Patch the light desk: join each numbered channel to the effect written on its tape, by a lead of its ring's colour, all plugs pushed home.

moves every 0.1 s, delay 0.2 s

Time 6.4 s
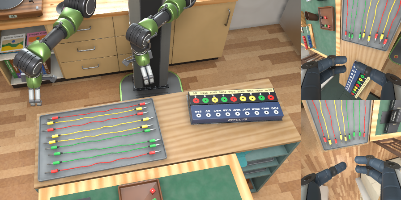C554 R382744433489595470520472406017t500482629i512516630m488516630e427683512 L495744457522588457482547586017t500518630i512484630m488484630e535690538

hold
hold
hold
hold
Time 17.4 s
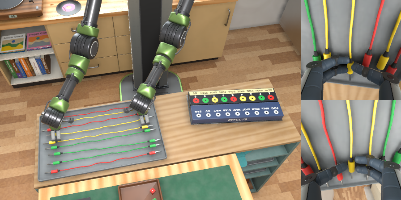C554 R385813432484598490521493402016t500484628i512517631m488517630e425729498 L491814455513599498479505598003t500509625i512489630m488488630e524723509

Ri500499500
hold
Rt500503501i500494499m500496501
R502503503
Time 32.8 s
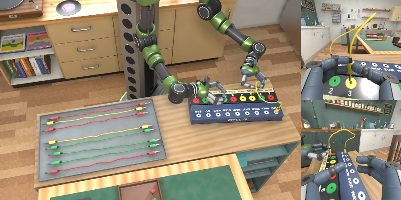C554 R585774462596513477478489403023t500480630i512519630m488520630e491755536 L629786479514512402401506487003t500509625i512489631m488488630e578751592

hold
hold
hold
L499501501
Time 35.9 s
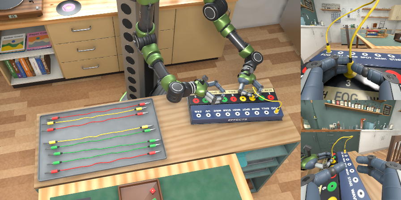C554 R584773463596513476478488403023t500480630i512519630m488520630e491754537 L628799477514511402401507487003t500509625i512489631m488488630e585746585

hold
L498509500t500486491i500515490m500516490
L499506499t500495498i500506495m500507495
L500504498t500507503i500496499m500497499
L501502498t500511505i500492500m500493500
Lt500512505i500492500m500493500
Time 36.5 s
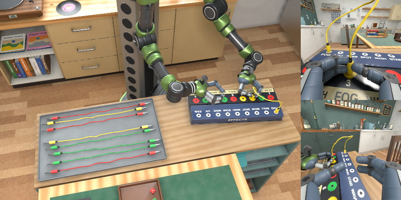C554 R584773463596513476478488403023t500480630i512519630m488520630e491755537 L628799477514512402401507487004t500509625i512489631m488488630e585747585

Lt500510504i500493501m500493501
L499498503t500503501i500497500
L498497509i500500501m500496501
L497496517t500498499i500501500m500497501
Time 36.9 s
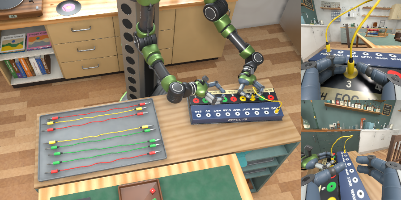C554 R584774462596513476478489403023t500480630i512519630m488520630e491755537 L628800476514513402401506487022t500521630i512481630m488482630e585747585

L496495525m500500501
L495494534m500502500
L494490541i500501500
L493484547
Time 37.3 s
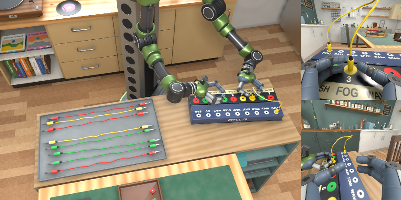C554 R584773462596513476478489403023t500480630i512519630m488520630e491755537 L628799480514513402401506487024t500521630i512480631m488478631e582749589

L493477549
L493467547m500501500
L494458542
L494453537
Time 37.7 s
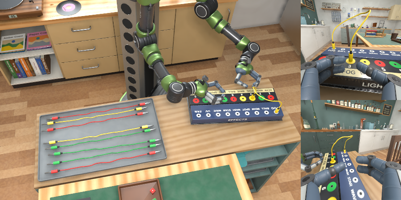C554 R584773462596513476478489403023t500480630i512519630m488520630e491755537 L626795493514513402401506487022t500520629i512481631m488480631e573753600

L495453532
L496461525
L497470519
L498482511
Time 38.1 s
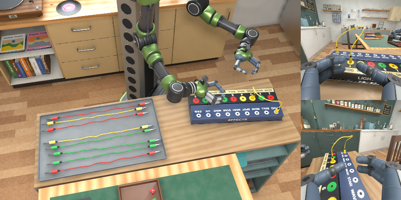C554 R584773462596513476478489403023t500480630i512519630m488520630e491755537 L624782505514513402401506487022t500520629i512481631m488481631e563756609

L498490506
hold
hold
hold
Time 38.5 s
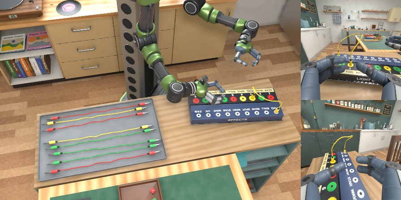C554 R584773462596513476478489403023t500480630i512519630m488520630e491755537 L624774510514513402401506487022t500520629i512481631m488481631e560756611

hold
B500500498
B499500491
B498501481
B498501471
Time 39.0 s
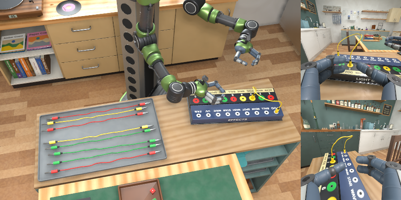C554 R584773462596513476477488403023t500480630i512519630m488520630e491755537 L623774510513512402401506487022t500520629i512481631m488481631e560756611

B497501462
B496501452
B496502443
B496502436
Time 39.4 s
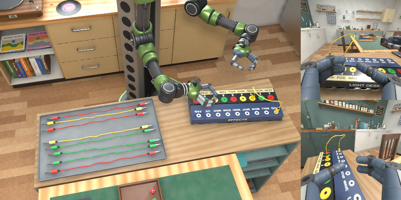C554 R573773457594513467469488406023t500480630i512519630m488520630e487755539 L616774501505512401400506496022t500520629i512481631m488481631e562756608

B495502430
B494503425
B493503420
B493503417
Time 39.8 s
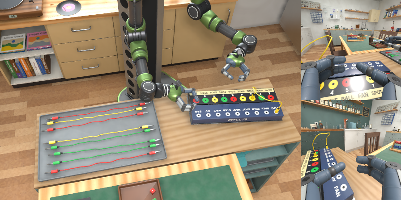C554 R548773449586513451452489413023t500480630i512519630m488520630e480755545 L599774483486512402401506515022t500520629i512481631m488481631e565756600

B494503415
B494503415
B494503416
B494503418
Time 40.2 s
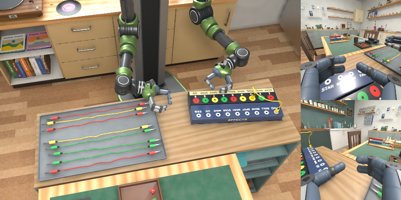C554 R515773446572513432433489427023t500480630i512519630m488520630e472755555 L572774468463512408408506538022t500520629i512481631m488481631e567756589

L500499501 B494503420
B494502425
B494502431
B495502438
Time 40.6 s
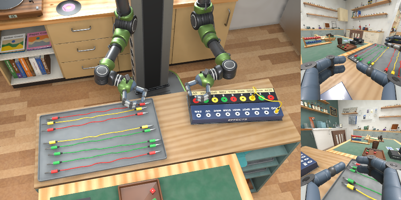C554 R483773450554513417417489445023t500480630i512519630m488520630e466755567 L544774458443512419419506558022t500520629i512481631m488481631e567756577

B496502445
B497502453
B497501462
B498501472
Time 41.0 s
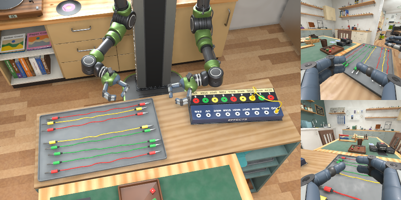C554 R460773459539513409409489460023t500480630i512519630m488520630e464755577 L522774456430512430430506571022t500520629i512481631m488481631e565756568

B499500483
hold
hold
hold
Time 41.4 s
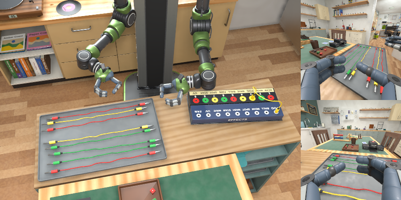C554 R451773463532513406406489466023t500480630i512519630m488520630e463755582 L512774456425512435436506576022t500520629i512481631m488481631e563756564

R494502498501499504500t500501500i500499500m500499500 L498502502502502497500t500499499i500501499m500501499 B500500499
R486506495502498509500t500505498i500496499m500496499 L495505502504504493500t500495498i500504499m500504499
R471513489504495517500t500502499i500499500m500499500 L490510503508508486500t500498499i500502499m500502499
R459520483506493525500t500506497i500496498m500496498 L485515503511510480500t500495498i500504499m500504499
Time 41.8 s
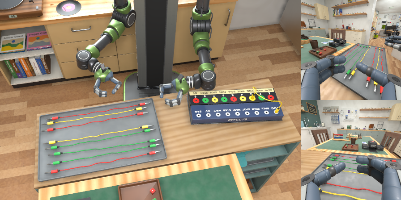C554 R450774463532514406407487466022t500480630i512519630m488519630e463755581 L512775456424514436436506577021t500520629i512481630m488481630e563756564

R448525478508491531500t500499501i500500501m500499501 L481519503514512474500t500501501i500500501m500499500
R442528476510489535500 L479522504515512469500m500500501
R439528475511488537500i500501501 L478523505514511467500t500502502m500499501
R438527476513487537500 L478523506513510465500i500499500
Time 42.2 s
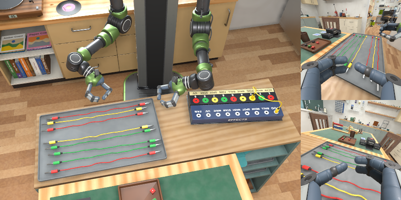C554 R439780458534527410415467458015t500484628i512516630m488516630e457756572 L507780457423536447446509584015t500517628i512484630m488484630e563756559

R438525477514486537500 L478523506511508464500
R439523478515486536500 L478522506509506464500
R440521479516485535500 L479521506506504464500
R440519481517484535500 L479519507504502464500
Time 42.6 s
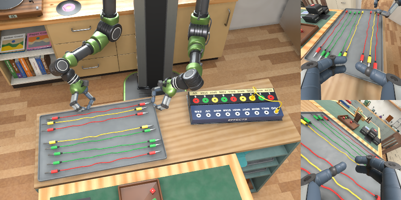C554 R420790450531551419440444442018t500482629i512517631m488517631e445756556 L501788458438568462460514590018t500518629i512483631m488483631e559754550

R441517483518484534500 L479518508501501463500
R442514486520484534500 L480517509498499463500
R443512488521485533500 L480515509495497464500
R444510490522485532500 L482514510492496465500
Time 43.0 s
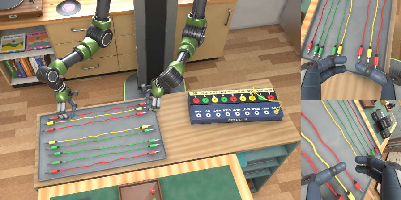C554 R401797444521573435473440425018t500482629i512517631m488517631e435751540 L495795460468588466470524592018t500518629i512483631m488483631e552752543

R447509492523486530500 L483512510490495468500
R451508495522487528500 L484510510488494471500
R460506496519489523500 L487508509489495476500
R471504498515492518500 L491506507491496482500
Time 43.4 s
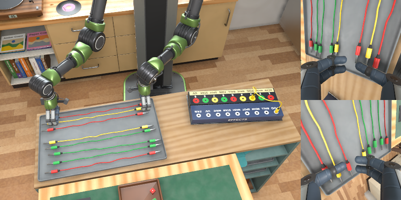C554 R383801441503589455504455411018t500482629i512517631m488517631e428744526 L490800463503591459478541589018t500518629i512483631m488483631e543749541

R483502499 L495503505494498489500
hold
hold
hold
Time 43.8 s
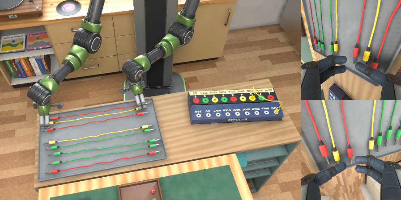C554 R374803441490595469518471406018t500482629i512517631m488517631e425738517 L487802464522585451483552584018t500518629i512483631m488483631e537748541

R500499501
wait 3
L502499500
R502499501
hold
L502500501
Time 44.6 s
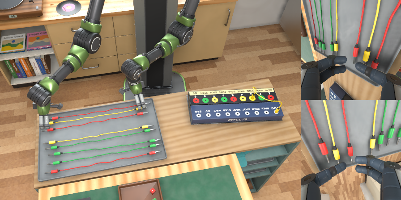C554 R373803441489595470519472406018t500482629i512517631m488517631e425738516 L487802464523584451484553583018t500518629i512483631m488483631e536748541

hold
hold
hold
R503501501501500501500 L499502499504500501500
R505505500502500501500 L497506497509500502500
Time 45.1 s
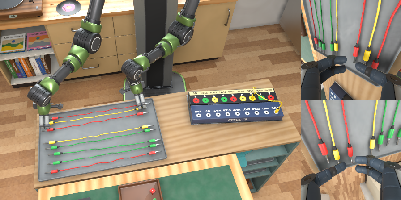C554 R373803441489595470519472406018t500482629i512517631m488517631e425738516 L488802464523584451484553583018t500518629i512483631m488483631e536748541

R507509498503500501500 L495511495515501503500
R509513497504500501500 L494515493520501504500
R510515496505500501500 L493517492523502505500
R511516496506500501500 L493517492524501505500
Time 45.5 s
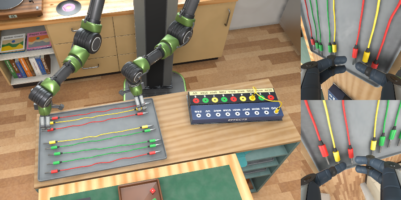C554 R374805440488595471519474405018t500482629i512517631m488517631e425737516 L487804464521588457483547587018t500518629i512483631m488483631e535746538

R508515497510500502500 L495516493523501505500
R506514497513500503500 L498514495521501504500
R504511498513500503500 L500511497518501504500
R503508500511500502500 L501508500514500503500
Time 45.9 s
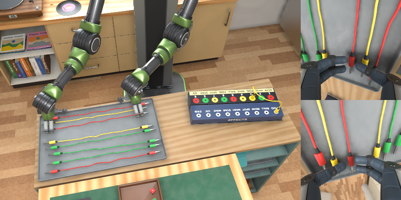C554 R377810439487597477519480404018t500482629i512517631m488517631e425734511 L484810461517596479483524596018t500518629i512483631m488483631e529738525

R502503502508500502500
Lt500502501
hold
Lt500503502
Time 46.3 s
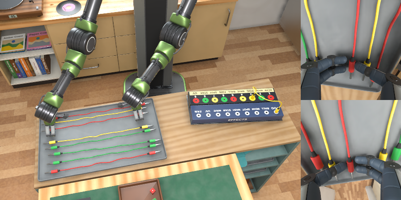C554 R377813438484598490520493402018t500482629i512517631m488517631e423723500 L484813461513599496483507598016t500516628i512483631m488483631e525727514

Rt500499501
Lt500504502
Rt500503501i500496500m500495500 Lt500498502i500504500m500504500
Rt500504501i500495500 L501502502t500497501i500505500m500505500
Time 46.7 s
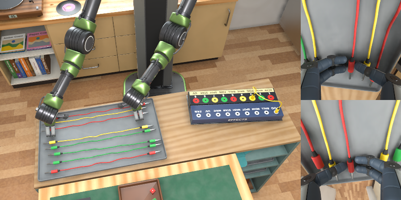C554 R377813439484598492520495402017t500483629i512517631m488517631e422720498 L484813461513599497482505598016t500516628i512483631m488483631e525726513

R502500502i500495500m500494500 Lt500496501i500505500m500505500
Rt500505500i500495500m500494499 Lt500496501i500505500m500505500
R502501501t500501500i500495500m500499499 Lt500501501i500505500m500500499
R502502501i500499500m500499499 L501502501t500493496i500506497m500506497
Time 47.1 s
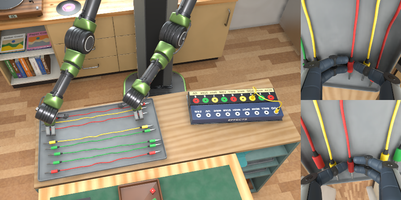C554 R377813439484598492520495402011t500485629i512513631m488513631e422720498 L484813461513599497482505598009t500513629i512487631m488487631e525726513

Rt500509494i500494496m500493496 Lt500485488i500511492m500512492
Rt500517488i500489492m500487492 Lt500479483i500516489m500517490
Rt500522483i500484489m500483489 Lt500481485
Rt500519486i500485491 L501501502500500500500t500484489i500517489m500518490
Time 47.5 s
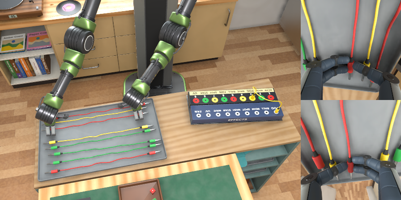C554 R377813439484598492520495402008t500486629i512511631m488511630e422719497 L484813461513599497482505598006t500511628i512489631m488488630e524726513

Lt500484489
R502500502t500516489
hold
hold
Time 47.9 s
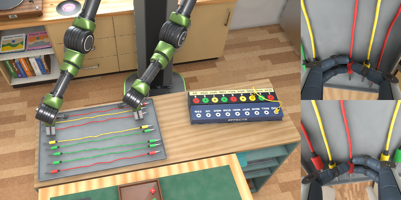C554 R377814439484598492520495402004t500490625i512511629m488511630e422719497 L484814461513599497482505598004t500509625i512488630m488488630e524726513

hold
R502497502498500500500 L501497501497500500500
R503493502496500499500 L500494501495500499500
R507487502493500498500 L499487501490500499500
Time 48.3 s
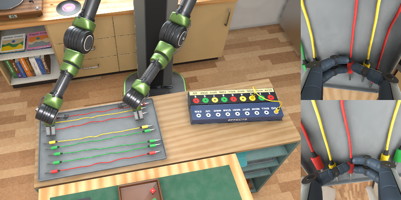C554 R377814439484598492520495402004t500490625i512510629m488511630e422718496 L484814461513599497482505598004t500509625i512488630m488488630e524726512

R513480501490500496500 L499480499487499501500
R526476496486501492500t500514492i500487492m500485491 L502476494488497506500
R540476489484502487500t500511494i500489494m500488493 L506475488490495513500
R556479481482503482500t500512493i500488493m500487492 L512476481494493520500
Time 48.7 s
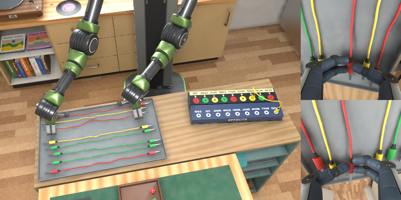C554 R379810438487598485519488403004t500490625i512511630m488511630e425728504 L483810460513598488482515597004t500509626i512489631m488488631e527732518

R567481475481503477500t500514491i500487492m500485491 L517478476496492526500
R574482474481504474500t500516489i500485490m500484489 L522478476496491530500
R578481475482504472500t500517489i500484490m500483489 L527477478495490531500
R580480478483505470500 L533475484493489531500
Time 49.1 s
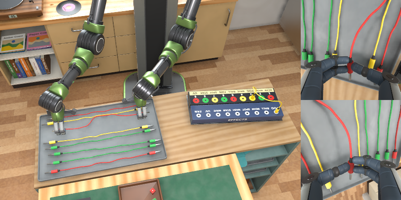C554 R396804432504594467512467406004t500490625i512511630m488511630e430737513 L486803454494598481472516595004t500509626i512489631m488488631e535739523

R582479481485505469500 L538474488491488531500
R582478485487506468500 L543473493489488530500
R583477488489506468500 L547472496487487529500
R583476493491506467500 L550471499486486528500
